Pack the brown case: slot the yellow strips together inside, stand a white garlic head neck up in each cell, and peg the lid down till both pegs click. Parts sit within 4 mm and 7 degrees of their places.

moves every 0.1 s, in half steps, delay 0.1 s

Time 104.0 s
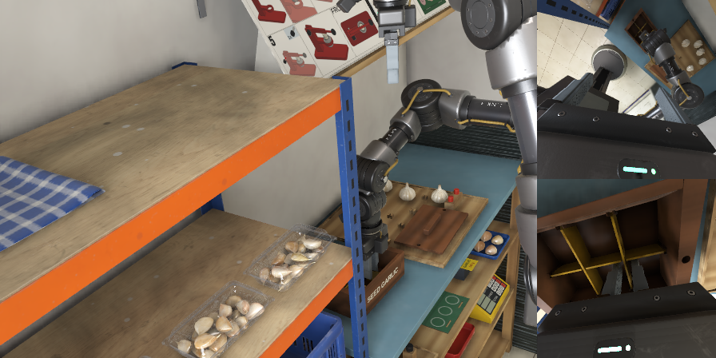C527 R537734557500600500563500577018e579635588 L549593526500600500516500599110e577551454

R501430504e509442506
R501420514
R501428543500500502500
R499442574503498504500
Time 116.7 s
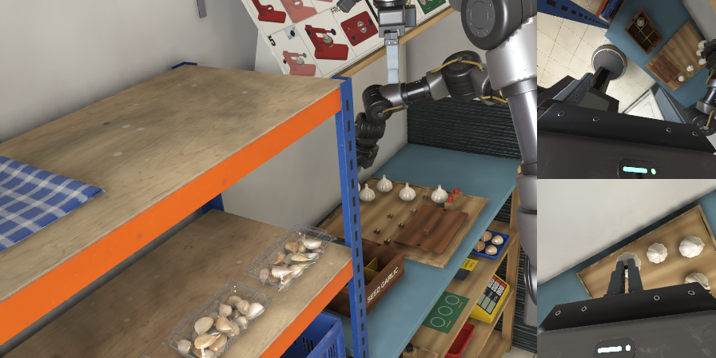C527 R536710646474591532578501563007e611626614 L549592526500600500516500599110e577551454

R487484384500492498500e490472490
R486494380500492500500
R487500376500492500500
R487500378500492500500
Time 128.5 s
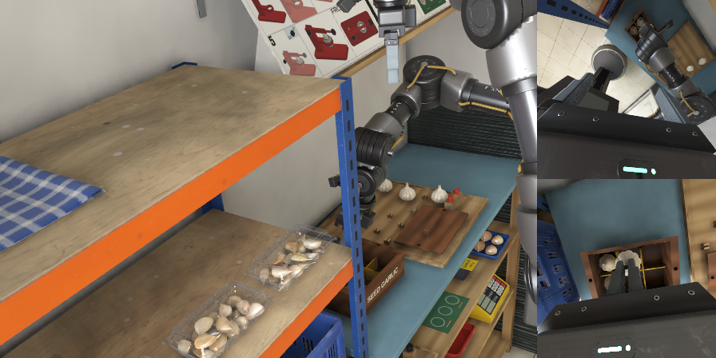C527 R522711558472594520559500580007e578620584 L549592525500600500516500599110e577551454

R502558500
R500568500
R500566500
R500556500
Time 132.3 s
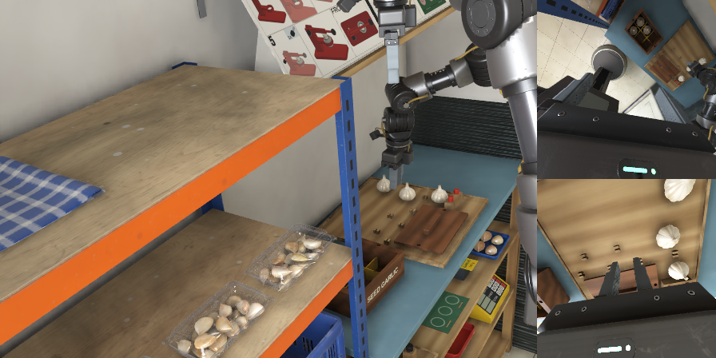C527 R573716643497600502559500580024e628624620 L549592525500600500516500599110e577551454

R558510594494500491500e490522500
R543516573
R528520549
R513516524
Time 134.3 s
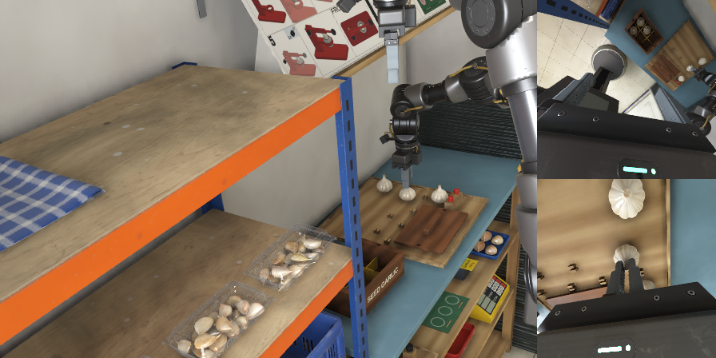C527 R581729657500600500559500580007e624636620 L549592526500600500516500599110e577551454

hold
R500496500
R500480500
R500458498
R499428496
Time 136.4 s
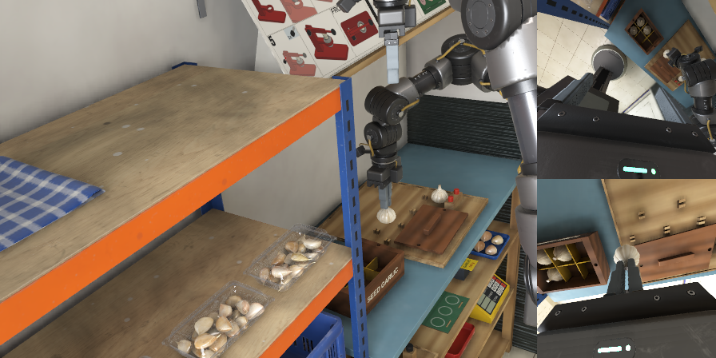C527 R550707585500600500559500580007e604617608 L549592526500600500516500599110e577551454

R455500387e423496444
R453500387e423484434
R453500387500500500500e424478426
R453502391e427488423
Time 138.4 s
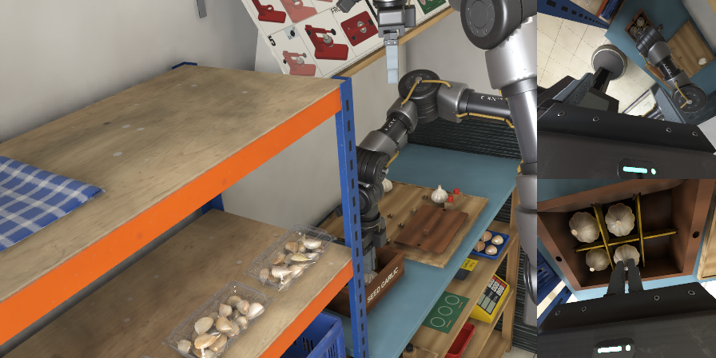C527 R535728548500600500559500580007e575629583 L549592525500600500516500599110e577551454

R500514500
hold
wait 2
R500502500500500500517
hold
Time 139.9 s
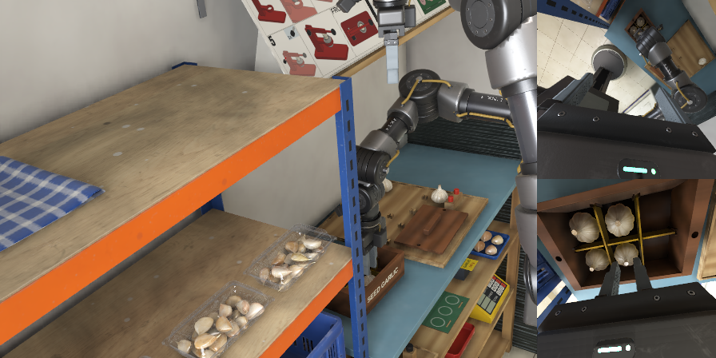C527 R536723549500600500559500581024e577625585 L549593525500600500516500599110e577551454

R552456575
R564474593
R571490606
R573496606e587490574
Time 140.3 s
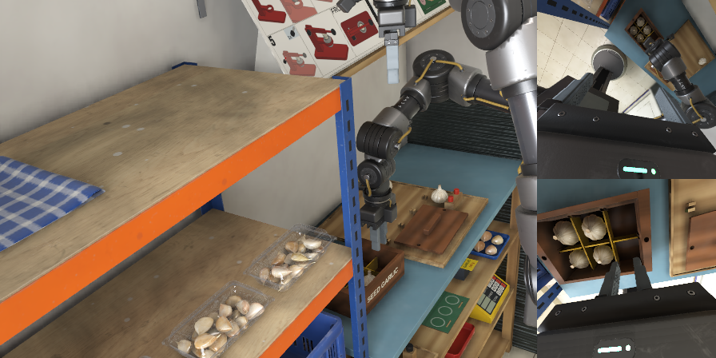C527 R549716568500600500559500580024e590620598 L549592526500600500516500599110e577551454

R573498606e592490569
R572498604e594490562
R574500603
R573500606
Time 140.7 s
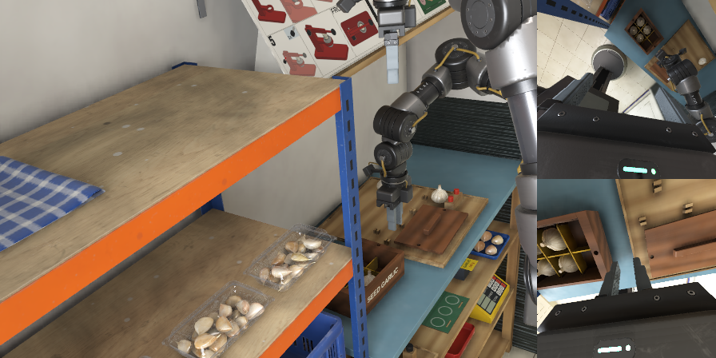C527 R563716588500600500559500580024e609618611 L549592525500600500516500599110e577551454

R573500606
R573500606
R572500604
R572500604e589502525
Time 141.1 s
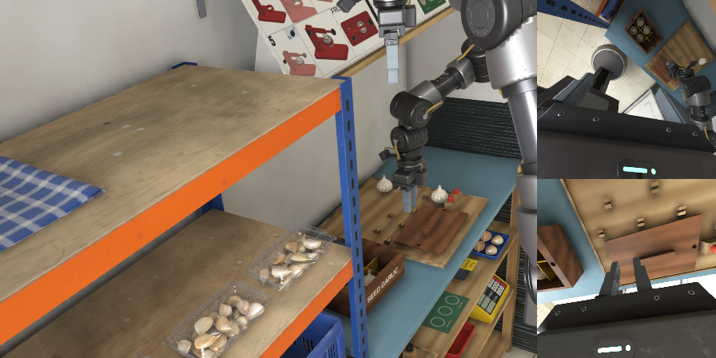C527 R575716606500600500559500580024e628620619 L549593526500600500516500599110e577551454

R573500606e586502519
R570498604e581512516
R572500604e580524514
R572500604
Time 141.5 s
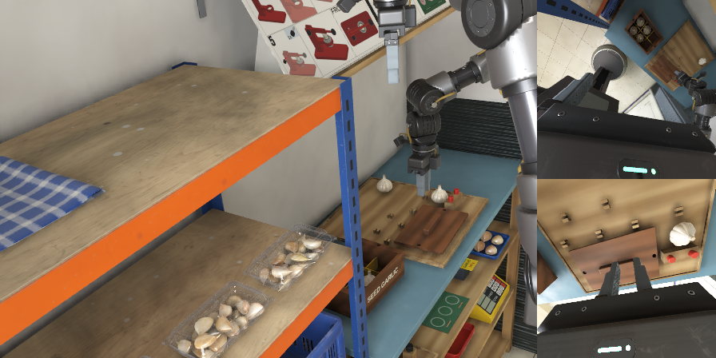C527 R589716626500600500559500580024e644622623 L549592525500600500516500599110e577551454

R572504604
R567508597
R552516575
R535522552
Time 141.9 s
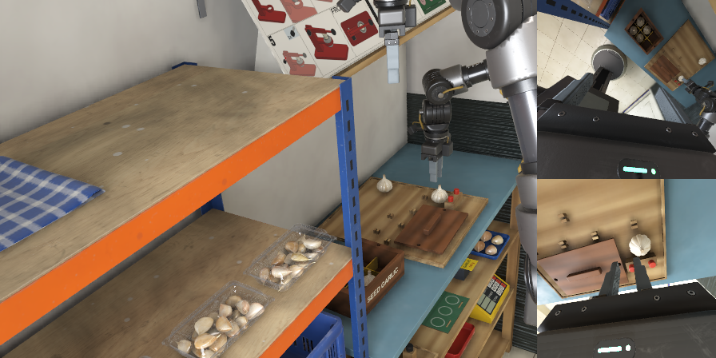C527 R603718646500600500559501580024e654625624 L549592526500600500516500599110e577551454

R518518527
hold
hold
hold
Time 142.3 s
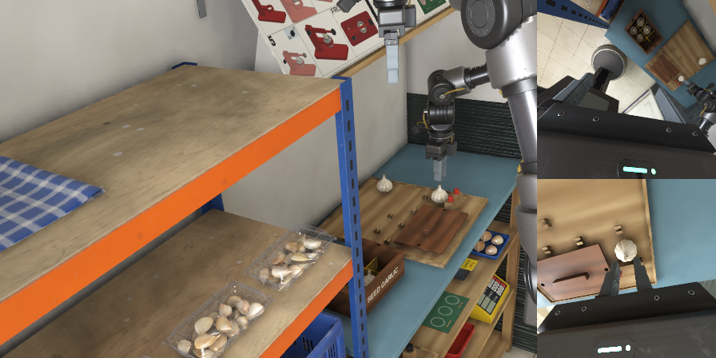C527 R604720648500600500559500580024e655627624 L549592526500600500516500599110e577551454

hold
hold
R498520500
R498540500e490524502
R500550500e495536503
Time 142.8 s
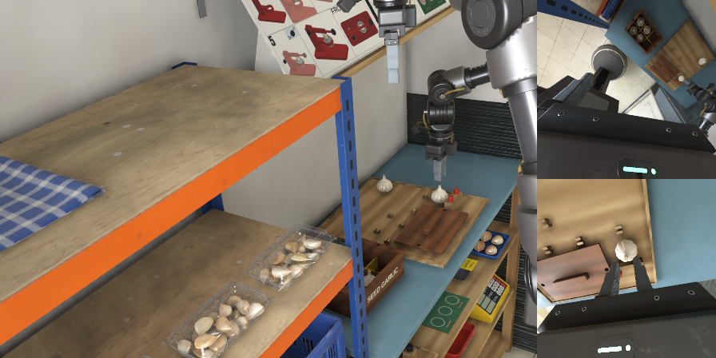C527 R604722648500600500559500580024e654629624 L549592525500600500516500599110e577551454

R500540500
R500524498
R500510498
hold
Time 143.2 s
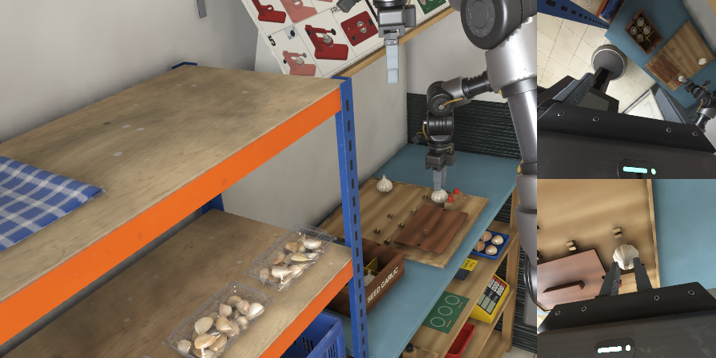C527 R604729648500600500559500580024e653633624 L549592526500600500516500599110e577551454

R502498500500500500476
hold
hold
R500500500
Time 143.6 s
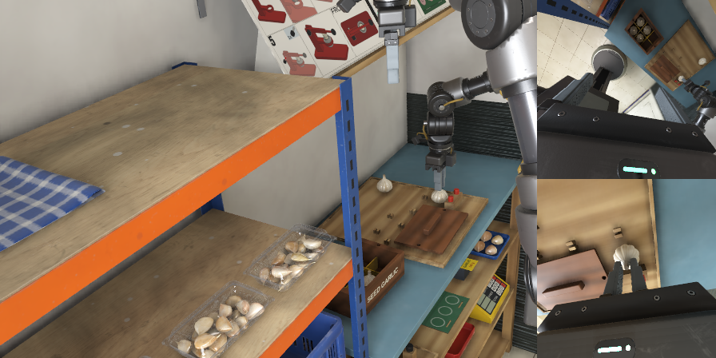C527 R604729648500600500559500580007e653632624 L549592526500600500516500599110e577551454

R500498498
R500480498
R498458498
R496430499
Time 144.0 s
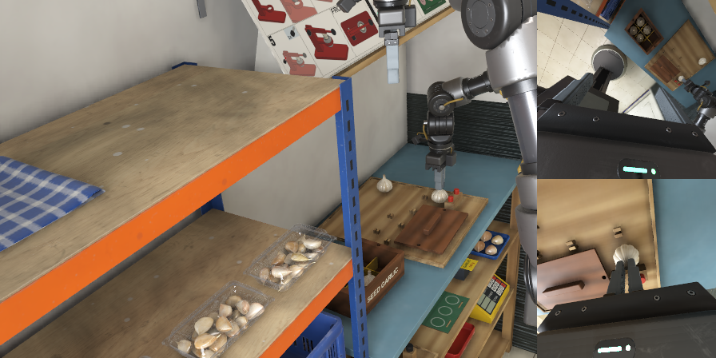C527 R604727648500600500559500580007e654631624 L549593526500600500516500599110e577551454

R492412491
R476414472
R457428450
R437456429e458472496
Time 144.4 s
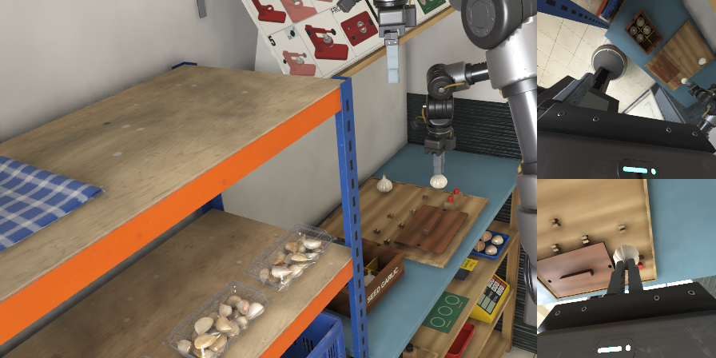C527 R600711644499600500559500580007e654625623 L549592526500600500516500599110e577551454

R424474417e437462492
R417490411e427468490
R419496410e424480489
R418500408e422490487
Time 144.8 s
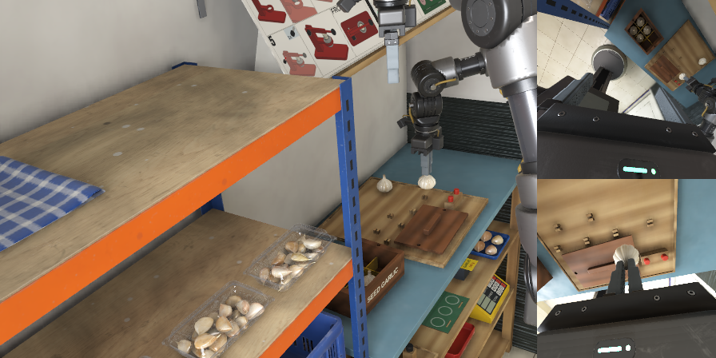C527 R585707627500600501559499580007e642619622 L549593525500600500516500599110e577551454

R420500408
R418500408
R417500411
R416500409
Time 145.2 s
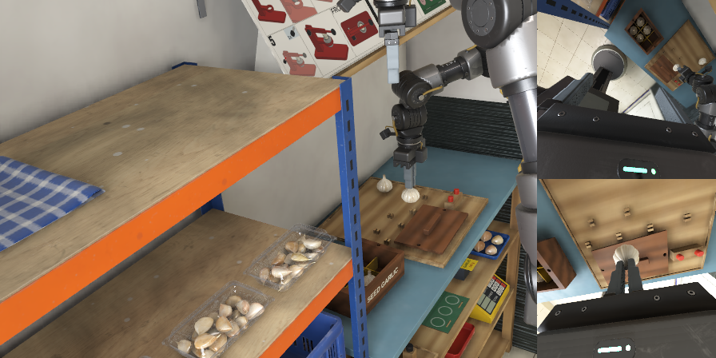C527 R571707612500600500559500580007e625618618 L549592526500600500516500599110e577551454

R418498408
R418498408e407492456
R419498410
R421500412
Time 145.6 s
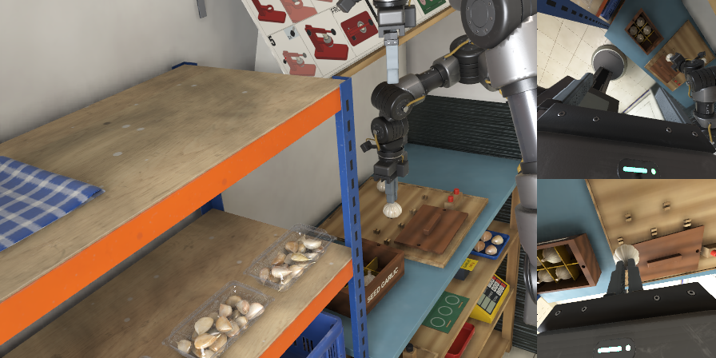C527 R553707593500600500559500580007e607617610 L549593526500600500516500599110e577551454

R419502410e409488435
R421504412e412488430
R424506417e418494429
R442512434
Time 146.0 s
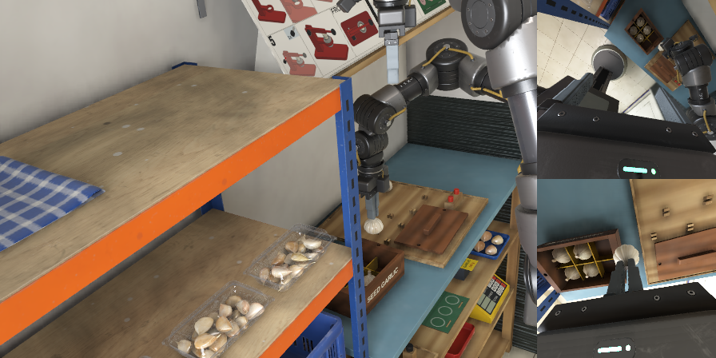C527 R538708576500600500559500580007e590616597 L549592525500600500516500599110e577551454

R461518457
R481514479
hold
R500500500
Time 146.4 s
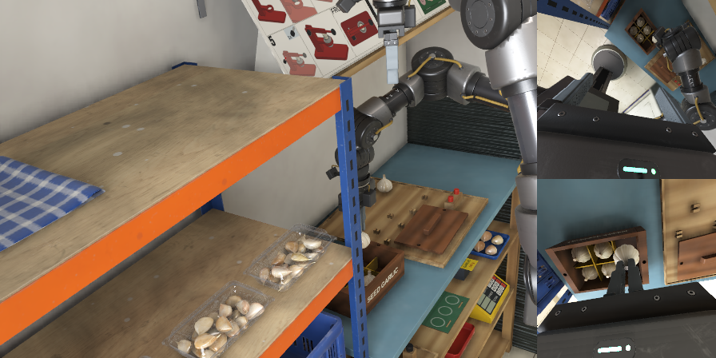C527 R532711570500600500559500580007e584618592 L549593525500600500516500599110e577551454

hold
hold
hold
R500514500
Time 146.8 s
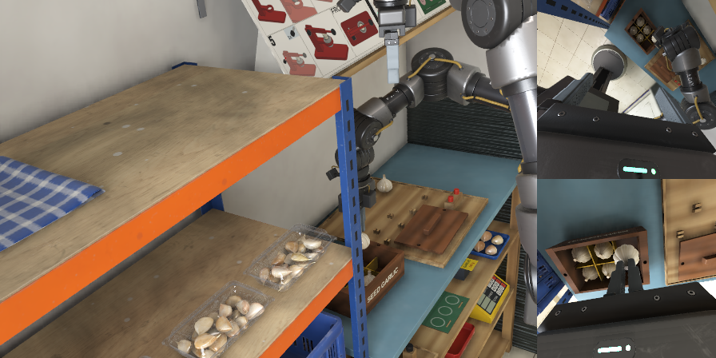C527 R532711570500600500559500580007e585618592 L549592525500600500516500599110e577551454

R502534502
R502556502
R502566502
R500564500
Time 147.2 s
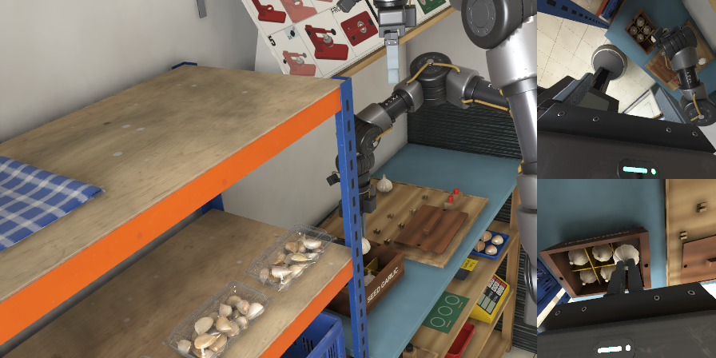C527 R532718570500600500559500580007e583624592 L549592525500600500516500599110e577551454

R500556498
R502542498
R502528500
R500514500
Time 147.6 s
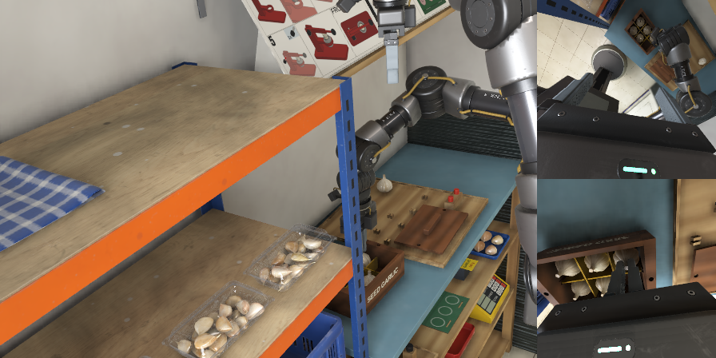C527 R533729570500600500559500580007e582631592 L549592525500600500516500599110e577551454

hold
hold
hold
R500502500500500500517
hold
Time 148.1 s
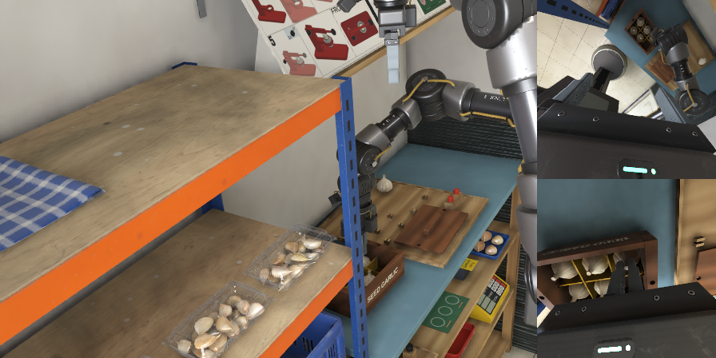C527 R533729570500600500559500580007e582631592 L549592525500600500516500599110e577551454

hold
hold
hold
hold
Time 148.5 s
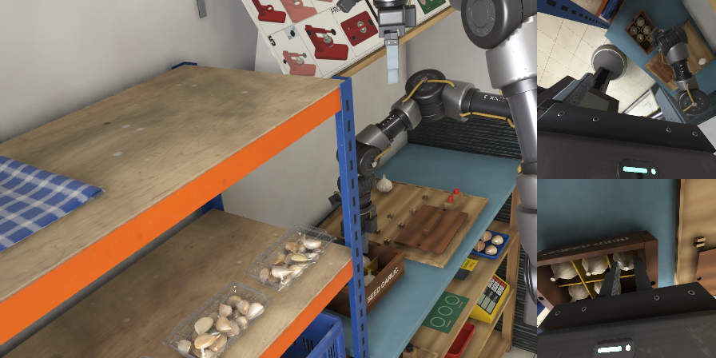C527 R533729570500600500559500580024e582631592 L549592526500600500516500599110e577551454

R500496500
R500476500
R501456506
R508440527
R519442553502500502500
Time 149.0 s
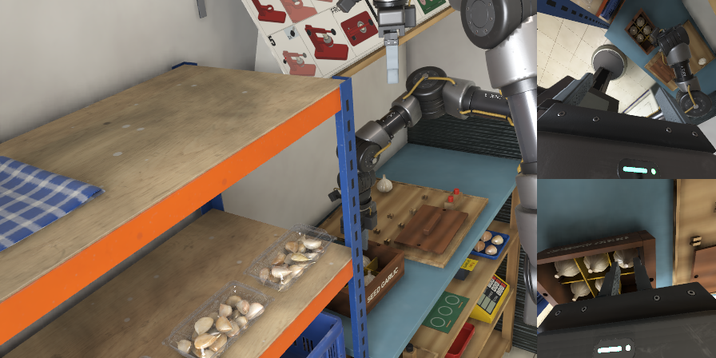C527 R533723572500600500559500581024e584627593 L549593525500600500516500599110e577551454

R528456586505500505500e554460546
R534474607506500509500e566470554
R536488619506500511500
R539496623508500511500
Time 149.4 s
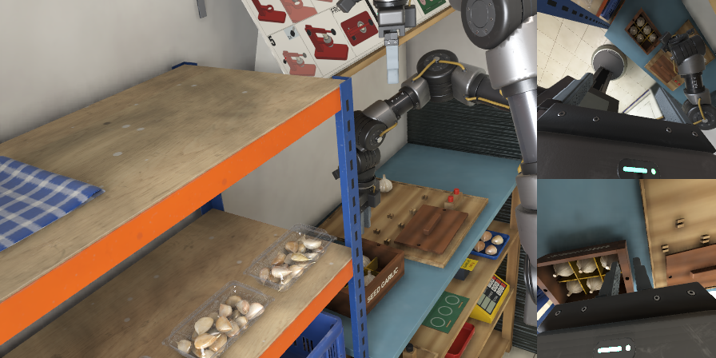C527 R539716591495600504559500580024e596621603 L549593525500600500516500599110e577551454

R539498623508500509500
R539500623508500509500
R537498621508500511500
R539500621508500511500
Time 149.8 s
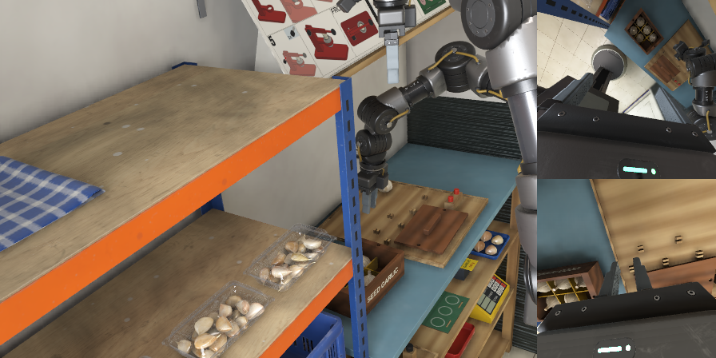C527 R545716611489599508559500581024e610621612 L549592525500600500516500599110e577551454

R537498623508500511500
R537500623506500511500
R537500621508500511500
R539500621508500511500
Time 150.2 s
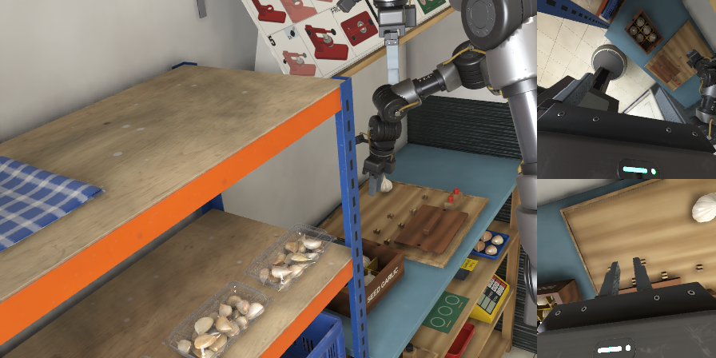C527 R553716635482598513559500581024e622624618 L549592526500600500516500599110e577551454

R539500621508500511500
R537500621508500511500e538526515
R536504619508500509500e525538511
R535508613508500509500e518536509
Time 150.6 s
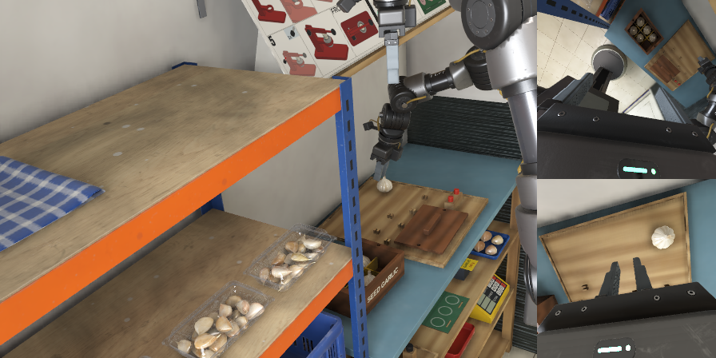C527 R560716658476595517559500581024e629629621 L549592525500600500516500599110e577551454

R528518588e501530504
R519522562
R506516529502500502500
R502506510
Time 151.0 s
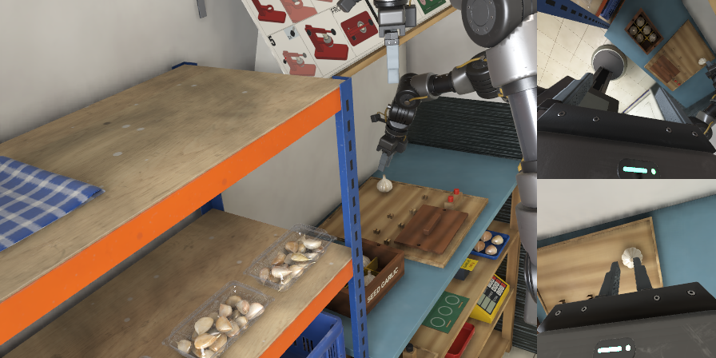C527 R565720674473594520559500581024e628634621 L549592526500600500516500599110e577551454

hold
hold
hold
R500520500
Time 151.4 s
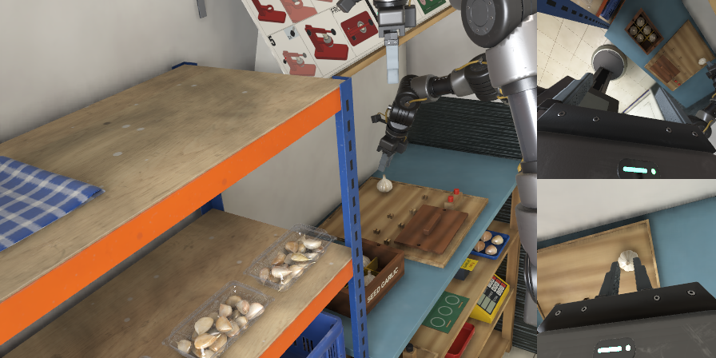C527 R565720675473594520559500581024e628634621 L549592525500600500516500599110e577551454

R500540500500502500500
R500550498
R498540498
R500524500
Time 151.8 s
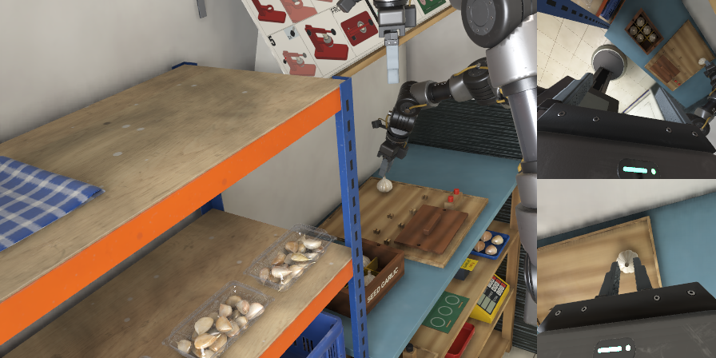C527 R565727675473594521560500580024e626639620 L549592526500600500516500599110e577551454

R502510500
hold
R500500498500500500476
hold
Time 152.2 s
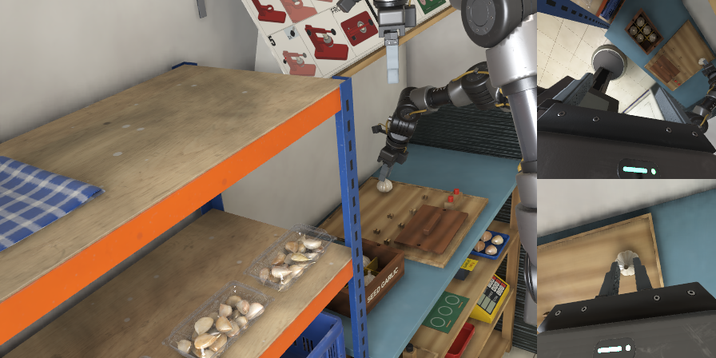C527 R565729675473594521560500580024e626640620 L549592525500600500516500599110e577551454

hold
hold
R500496500
R502480500
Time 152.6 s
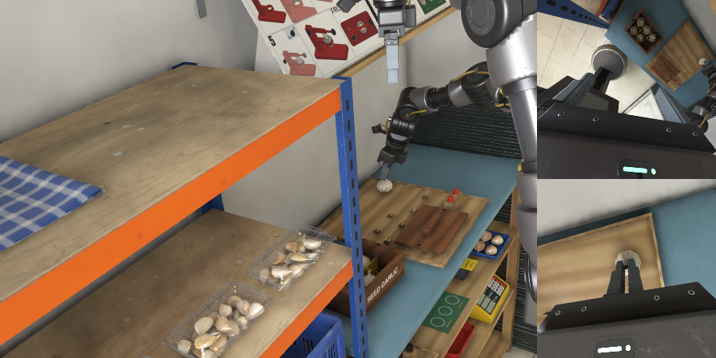C527 R565729675473594520560500580007e626640620 L549592526500600500516500599110e577551454

R500458500
R499430496
R498412488
R495412464
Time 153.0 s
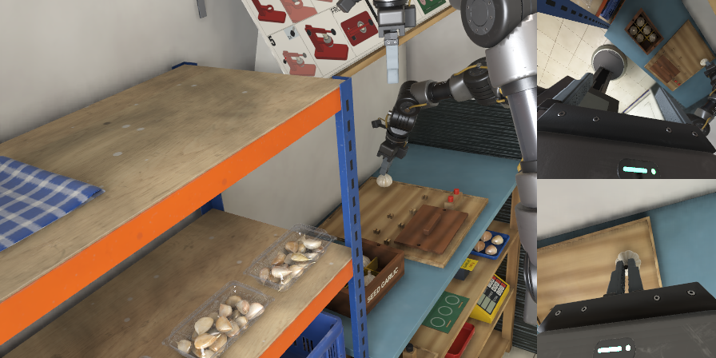C527 R565720675473594521560500580007e629633621 L549593526500600500516500599110e577551454

R489428437
R483454407
R480474392e525470501
R478490382
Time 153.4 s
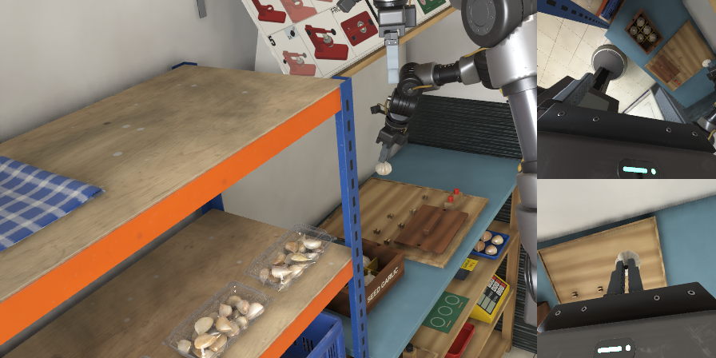C527 R562707659473594521560499580007e636625622 L549592526500600500516500599110e577551454

R478496380
R477500378
R478500380
R478502380
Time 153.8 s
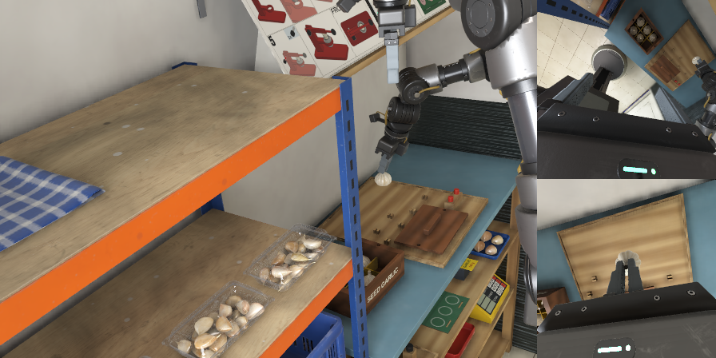C527 R558707636473594521560499580007e635623621 L549592526500600500516500599110e577551454

R478500380e461488490
R478502380e452482485
R478500380
R480500380
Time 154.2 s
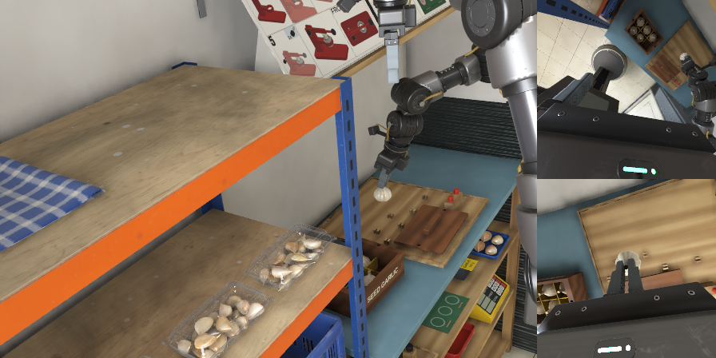C527 R554707613472594521560500580007e626620619 L549593526500600500516500599110e577551454

R478498380
R478500380
R478500382
R478500380e410486449
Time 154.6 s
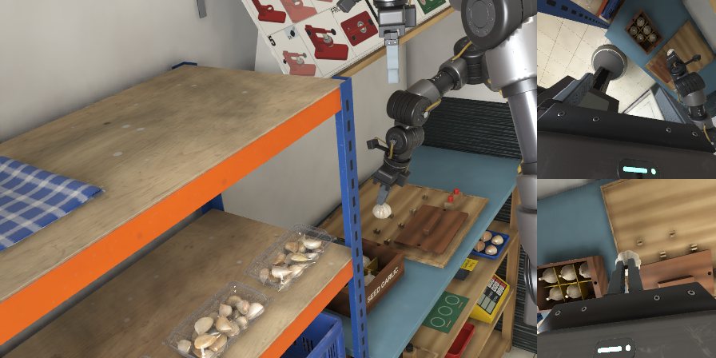C527 R550707590473594521560500580007e611619612 L549592526500600500516500599110e577551454

R478500382e408478439
R478502384e405466423
R480506390e410470420
R484514413e430488435
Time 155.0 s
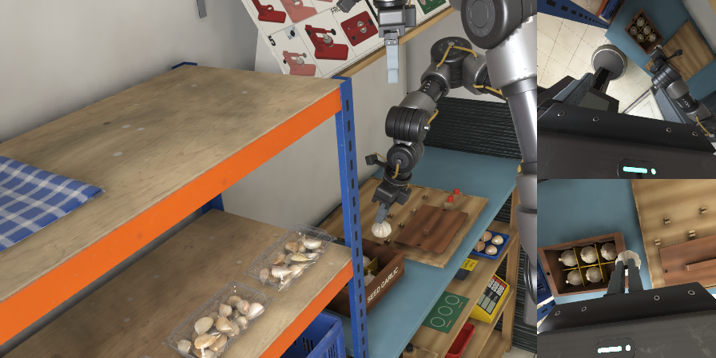C527 R546707571473594521560500580007e592614598 L549593526500600500516500599110e577551454

R490518441
R496514472
hold
hold
